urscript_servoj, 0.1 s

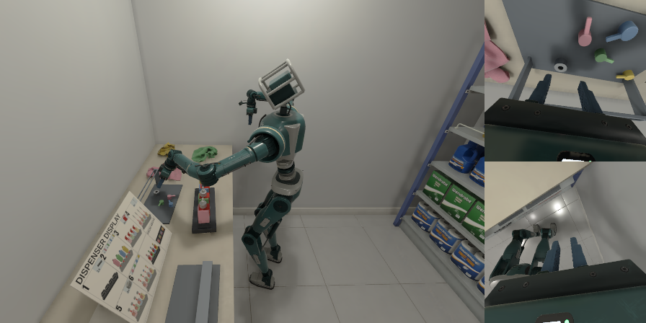R joints 126 80 -109 126 -76 100 36, 333 -333 281, 0 0 -100, 18 -98 0, 22. L joints 64 50 -71 81 -131 70 -125, 607 374 101, 44 21 -87, -37 93 4, 52. Torso joints 441. Base. Camera -207 1205 883, 31 -81 -50, -93 -38 4
servoj([2.1925, 1.3979, -1.8942, 2.1920, -1.3181, 1.7403, 0.6196]) # right
rq_move(205) # right
servoj([1.1180, 0.8805, -1.2392, 1.4135, -2.2781, 1.2145, -2.1857]) # left
rq_move(134) # left
set_torso([0.441])
set_base([0.000, 0.000, 0.0000])

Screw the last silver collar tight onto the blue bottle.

servoj([2.1932, 1.3986, -1.8937, 2.1935, -1.3172, 1.7408, 0.6208]) # right
servoj([1.1012, 0.8018, -1.2487, 1.2806, -2.3338, 1.1271, -2.1661]) # left
